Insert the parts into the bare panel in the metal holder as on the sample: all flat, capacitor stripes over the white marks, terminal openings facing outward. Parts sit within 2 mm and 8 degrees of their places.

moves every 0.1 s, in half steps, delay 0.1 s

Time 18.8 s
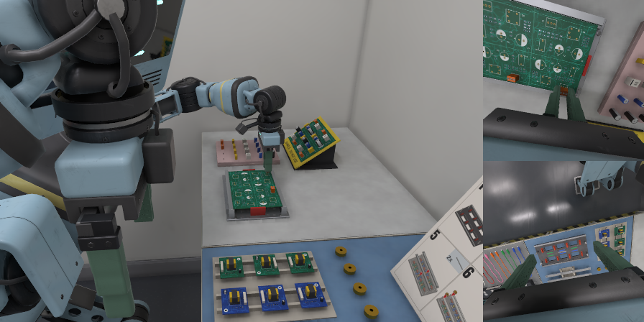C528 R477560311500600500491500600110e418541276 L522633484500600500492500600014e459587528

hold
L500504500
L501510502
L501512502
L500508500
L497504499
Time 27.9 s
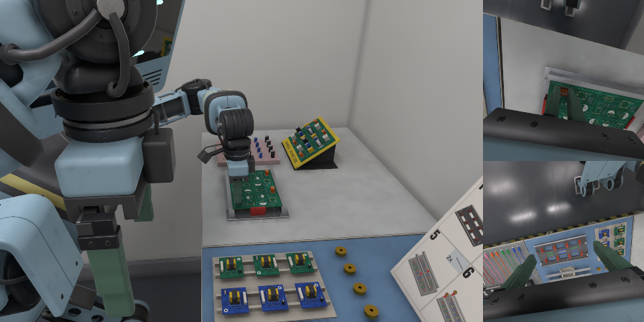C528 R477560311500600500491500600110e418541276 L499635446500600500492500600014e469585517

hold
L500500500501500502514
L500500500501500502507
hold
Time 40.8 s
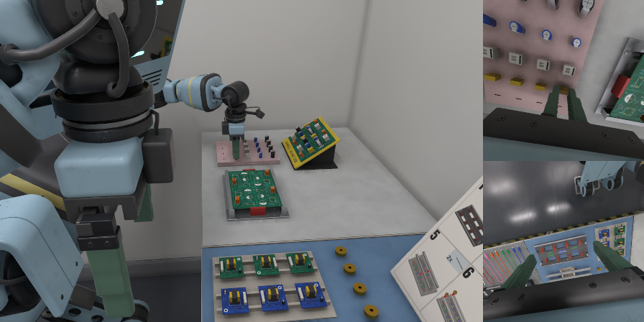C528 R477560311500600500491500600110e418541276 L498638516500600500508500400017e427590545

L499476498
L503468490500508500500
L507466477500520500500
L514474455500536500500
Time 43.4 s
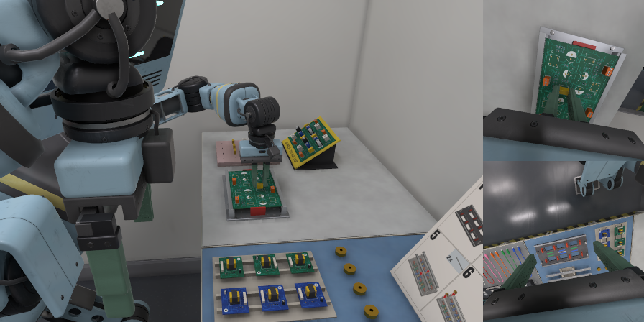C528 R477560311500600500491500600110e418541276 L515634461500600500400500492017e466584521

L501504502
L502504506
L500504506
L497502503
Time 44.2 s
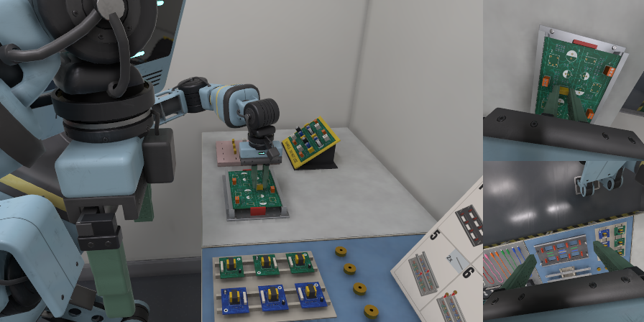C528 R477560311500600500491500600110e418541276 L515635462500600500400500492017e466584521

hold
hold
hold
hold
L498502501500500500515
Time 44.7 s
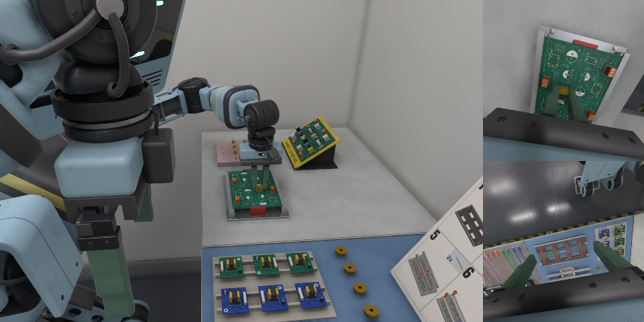C528 R477560311500600500491500600110e418541276 L515635462500600500400500492017e466585521

L498502501500500500507
hold
hold
L502492499
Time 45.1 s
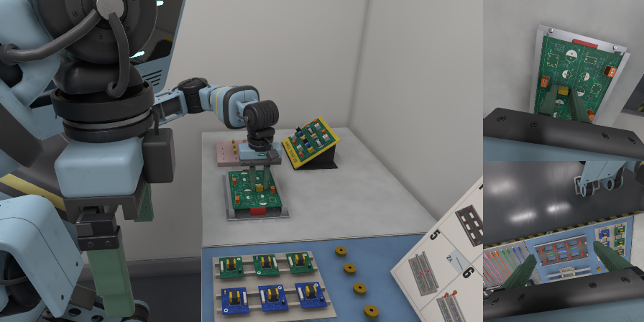C528 R477560311500600500491500600110e418541276 L515636462500600500400500492024e466585521

L500480500
L498470507
L493466522
L487470549500500500495
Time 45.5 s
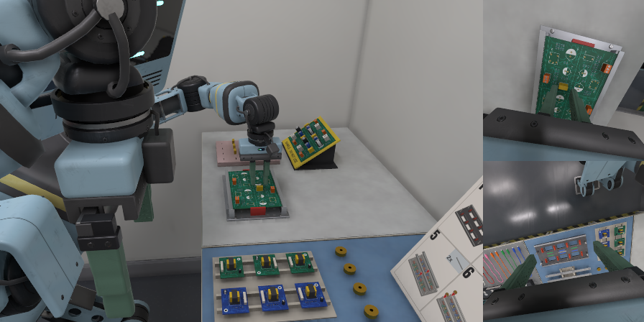C528 R477560311500600500491500600110e418541276 L515632462500600500400500492024e465584522

L477480580
L471490605e429500558
L467496619
L465500624
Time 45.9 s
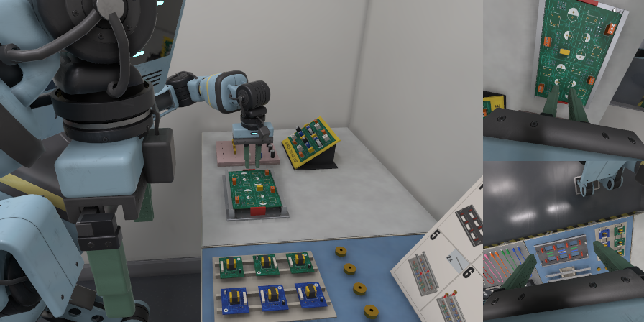C528 R477560311500600500491500600110e418541276 L510627481500600500400500492019e455583531

L465508626
L465514626
L467522624
L470526610
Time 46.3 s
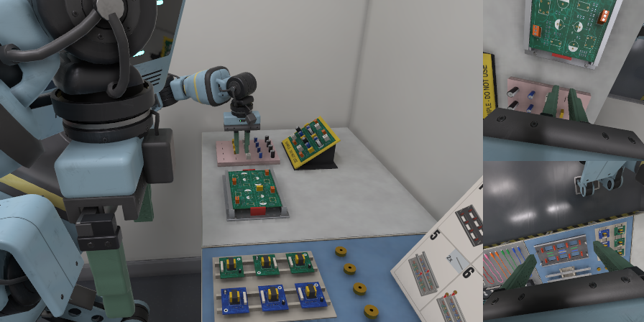C528 R477560311500600500491500600110e418541276 L502629508500600500400500492019e436587542

L478526588
L483522561
L489514536
L496506518
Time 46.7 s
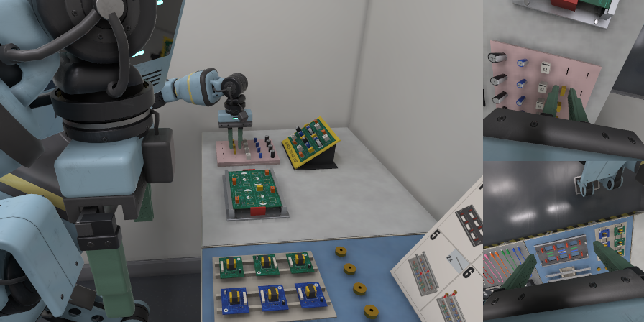C528 R477560311500600500491500600110e418541276 L497634525500600500400500492019e424591546

hold
hold
hold
L499510498
L501518497
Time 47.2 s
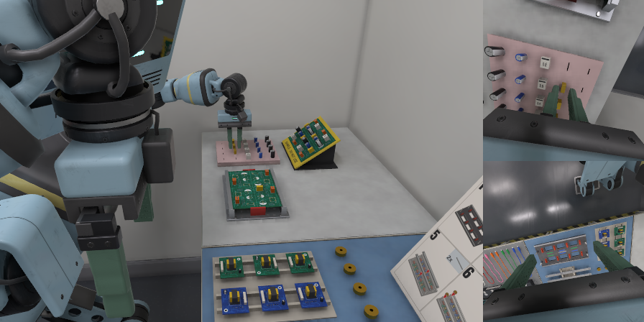C528 R477560311500600500491500600110e418541276 L497635527500600500400500492019e423591546

L502518499
L500512500500500500496
L500506500
L500502500500500500485
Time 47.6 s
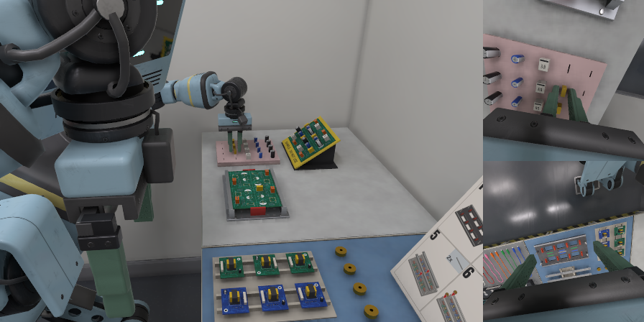C528 R477560311500600500491500600110e418541276 L497638527500600500400500492015e423592546

hold
hold
hold
L500498500e496492501
L500488500
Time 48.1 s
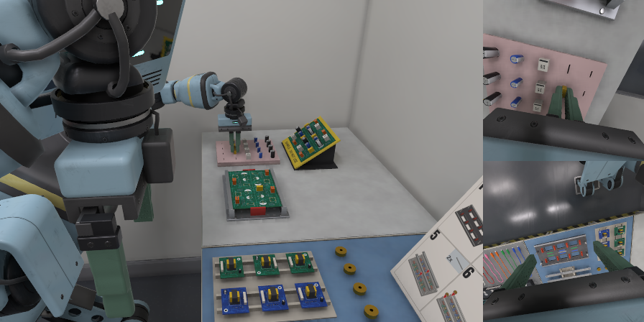C528 R477560311500600500491500600110e418541276 L497638527500600500400500492008e423592546

L499476498500498500500
L502472493500492500500
L507470483500482500500
L514476466500464500500
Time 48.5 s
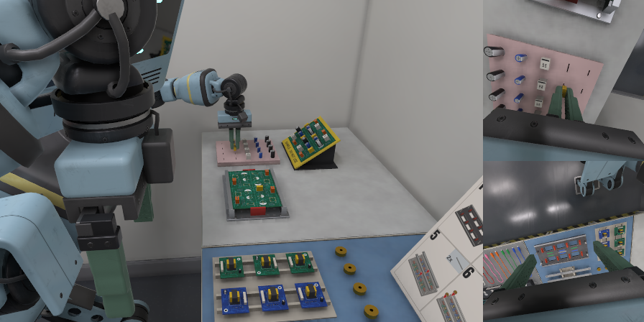C528 R477560311500600500491500600110e418541276 L497634526500600500401500489008e423590546

L519484451500446500500
L524494441500436500500
Re501500502 L525498436498430501500e542486486
L524500435497428499500
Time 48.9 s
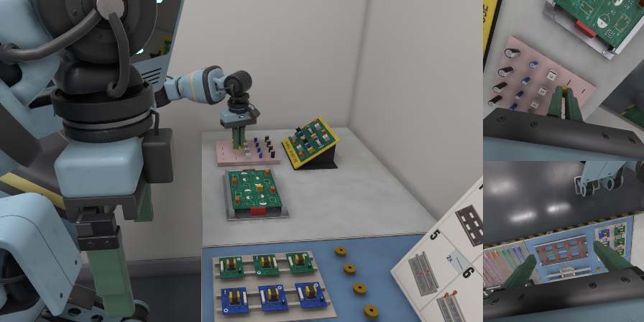C528 R477560311500600500491500600110e418540276 L501631516500600501411500455008e430589544

L526498434499426498500
L526500434498426501500
L526500434498428501500
L524502435498428501500e547486475
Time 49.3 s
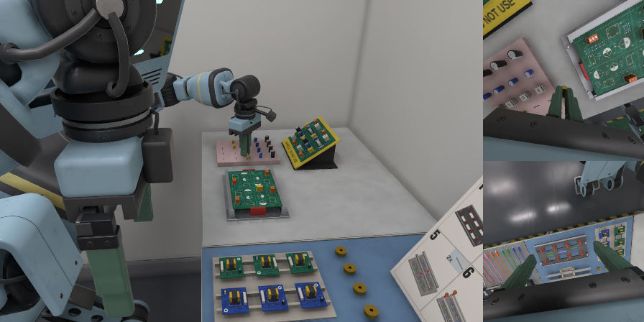C528 R477560311500600500491500600110e418541276 L506630502500600500447500415008e440587540

L523504439500432500500
L518506449500442500500
L514510461500456500500
L510508475499472498500
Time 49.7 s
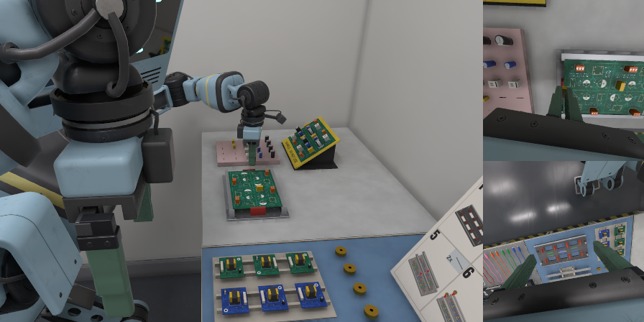C528 R477560310500600500491500600110e418540276 L511631489500600500493500400008e449585535

L506506487499484498500
L502502495
L501500497500498500500
L500500500
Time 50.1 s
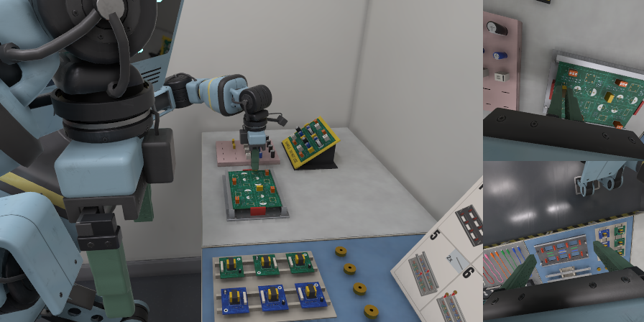C528 R477560311500600500491500600110e418540276 L513633486501600500507500400008e452585533

hold
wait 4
L501500502
hold
hold
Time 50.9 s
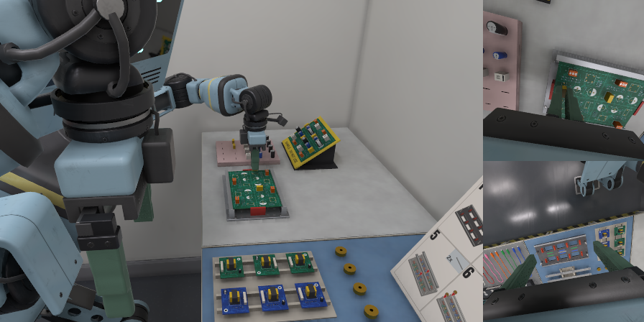C528 R477560311500600500491500600110e418540276 L513633486500600500508500400008e452585533

hold
L500506500
L497510499
L497510499
L500508500
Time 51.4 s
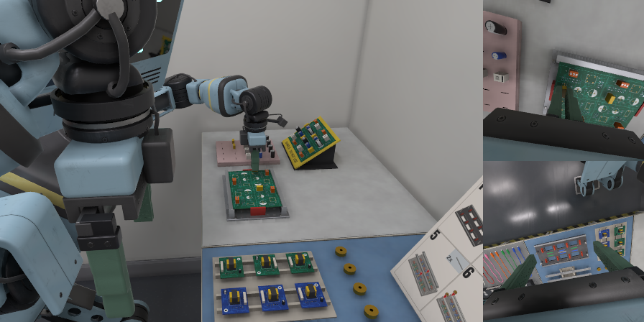C528 R477560311500600500491500600110e418540276 L513633486500600500508500400008e452585533

L504504501
L506504500
L504504501
L501502502
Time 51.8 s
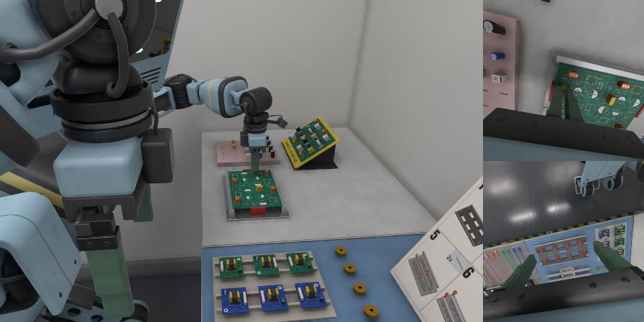C528 R477560311500600500491500600110e418540276 L513634486500600500508500400008e452586533

L496498501
L496498499
L497504499
L499508498499500503500
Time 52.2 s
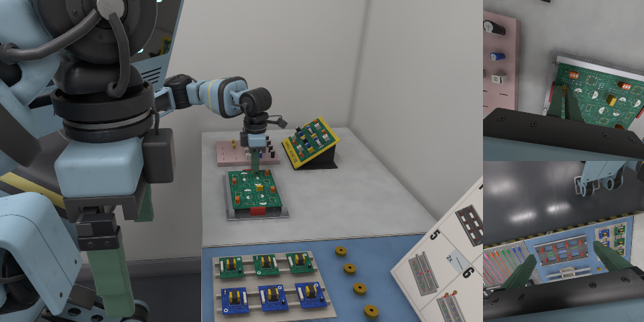C528 R477560311500600500491500600110e418540276 L513635486501600500508500400008e452586534

hold
hold
L498502501
hold
L498502501500500500515
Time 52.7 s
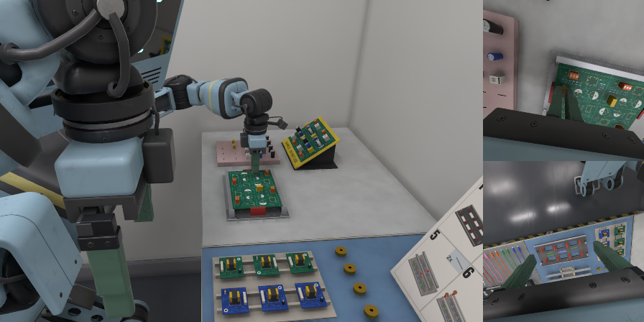C528 R477560311500600500491500600110e418540276 L513635486500600500508500400008e452586533

L498502501500500500507
hold
hold
L502498499
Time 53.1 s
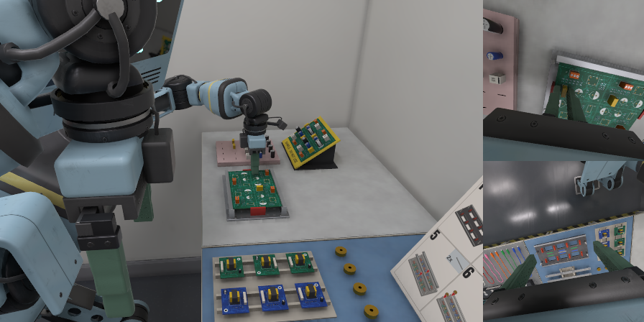C528 R477560311500600500491500600110e418540276 L513636486500600500508500400015e452586534

L500486500
L499474503
L494470515
L490472533501500502515
